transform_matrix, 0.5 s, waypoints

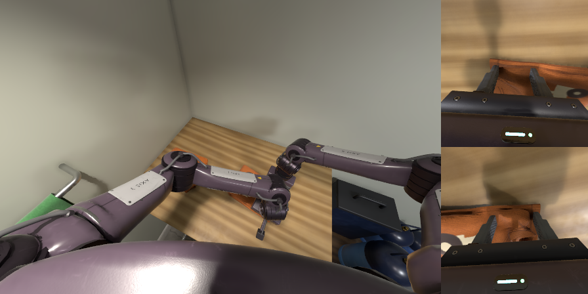R 446 -235 460, 0 -1 -100, -47 -88 1, 66. L 317 -165 461, 20 -7 -98, 47 88 3, 56. Base. Head 5 52. Camera 130 5 1155, 61 5 -79, 9 -100 0
right matrix: 0.883 -0.470 0.001 0.446 -0.470 -0.883 -0.012 -0.235 0.007 0.010 -1.000 0.460; gripper: 0.066
left matrix: -0.861 0.468 0.197 0.317 0.463 0.883 -0.073 -0.165 -0.208 0.028 -0.978 0.461; gripper: 0.056
base: 0.000 0.000 0.000
head: 0.088 0.907

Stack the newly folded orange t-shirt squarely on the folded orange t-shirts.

right matrix: 0.883 -0.470 0.006 0.447 -0.470 -0.883 0.026 -0.238 -0.007 -0.026 -1.000 0.467; gripper: 0.058
left matrix: -0.870 0.469 0.151 0.319 0.468 0.883 -0.050 -0.168 -0.157 0.027 -0.987 0.468; gripper: 0.060
head: 0.090 0.907
